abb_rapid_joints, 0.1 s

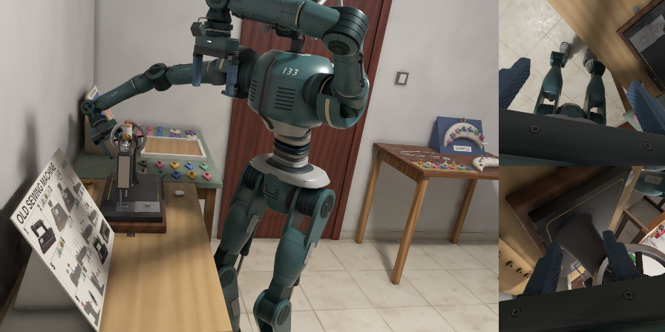R joints 61 69 -109 35 -25 98 -107, 319 -538 124, -9 77 -63, -81 31 49, 47. L joints 126 20 -98 90 -56 95 -111, 414 44 486, 0 0 -100, 0 -100 0, 110. Torso joints 455. Base. Camera 1144 810 641, -73 -61 -32, -67 73 13
T_ROB_R: MoveAbsJ [61.0,68.8,-108.6,35.0,-24.6,98.3,-107.1], vmax, fine, tool0;
T_ROB_R: g_MoveTo 46.7;
T_ROB_L: MoveAbsJ [126.4,19.9,-97.8,89.6,-56.0,95.4,-111.1], vmax, fine, tool0;
T_ROB_L: g_MoveTo 110.0;
Set_torso [454.7];
Set_base [0.0,0.0,0.0];

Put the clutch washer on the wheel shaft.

T_ROB_R: MoveAbsJ [64.6,69.4,-109.3,39.5,-31.2,92.5,-110.5], vmax, fine, tool0;
Set_base [0.1,0.1,0.0];
